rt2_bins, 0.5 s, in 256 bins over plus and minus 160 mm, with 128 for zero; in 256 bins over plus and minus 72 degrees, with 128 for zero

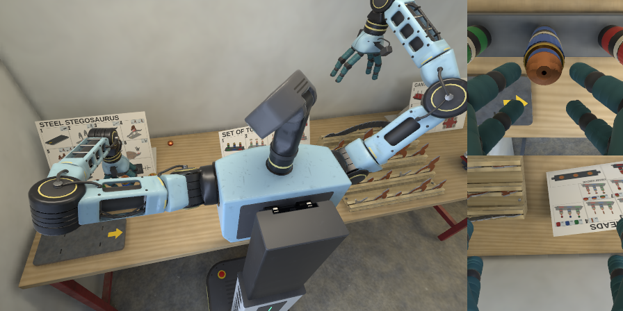R 328 -341 532, 0 0 -100, 0 100 0, 112, tips 19 -66 131, 19 66 131, -19 66 131, -19 -66 131. L 298 475 167, 0 0 -100, 1 -100 0, 38, tips 19 27 131, 19 -27 131, -19 -27 131, -19 27 131. Base. Camera -313 217 922, 66 -17 -74, -20 -98 5

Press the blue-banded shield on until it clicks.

0 128 128 128 128 128 128 0 128 128 128 128 128 128 128 128 128 128 128 128 128 129 140 128 128 128 169 128 128 128 128 128 128 128 128 128 128 128 128 128 128 128
